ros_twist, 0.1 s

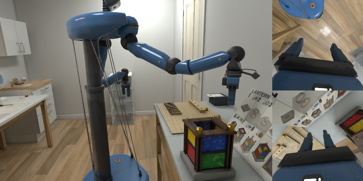R 286 -831 228, 0 1 -100, -86 -50 0, 38. L 268 240 43, 0 0 -100, 0 100 0, 94. Base. Camera -537 -1324 512, 49 84 -24, 85 -52 -5

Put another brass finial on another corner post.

right_twist: {linear: {x: 0.000, y: 0.000, z: 0.000}, angular: {x: 0.00, y: 0.00, z: 0.00}}
right_gripper: {position: 0.038}
left_twist: {linear: {x: 0.000, y: 0.000, z: 0.000}, angular: {x: 0.00, y: 0.00, z: 0.00}}
left_gripper: {position: 0.094}
cmd_vel: {linear: {x: 0.004, y: 0.005}, angular: {z: 0.01}}
